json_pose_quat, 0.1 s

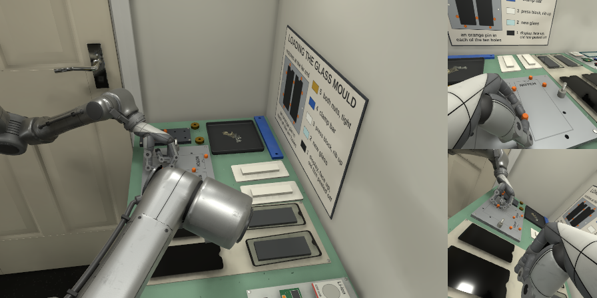R 638 -58 92, 2 12 -99, 17 98 12, 0, tips 22 47 87, 19 51 134, 7 47 80, -11 44 72. L 535 244 7, 1 -62 -79, -100 -1 -1, 0, tips 18 -39 122, 19 -63 124, 7 -47 77, -11 -44 68. Base. Camera 581 -498 611, 14 80 -58, 99 -15 2
{"right": {"position": [0.638, -0.058, 0.092], "rotation": [0.004, 0.087, 0.994, 0.062], "gripper": 0.000, "thumb": [0.022, 0.047, 0.087], "index": [0.019, 0.051, 0.134], "middle": [0.007, 0.047, 0.080], "ring": [-0.011, 0.044, 0.072]}, "left": {"position": [0.535, 0.244, 0.007], "rotation": [0.225, 0.670, -0.667, 0.235], "gripper": 0.000, "thumb": [0.018, -0.039, 0.122], "index": [0.019, -0.063, 0.124], "middle": [0.007, -0.047, 0.077], "ring": [-0.011, -0.044, 0.068]}, "base": [0.000, 0.000, 0.000]}

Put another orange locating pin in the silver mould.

{"right": {"thumb": [0.023, 0.048, 0.087], "index": [0.019, 0.052, 0.135], "ring": [-0.011, 0.043, 0.072]}, "left": {"position": [0.534, 0.244, 0.004], "thumb": [0.018, -0.040, 0.122], "index": [0.019, -0.062, 0.123], "middle": [0.007, -0.047, 0.078]}}
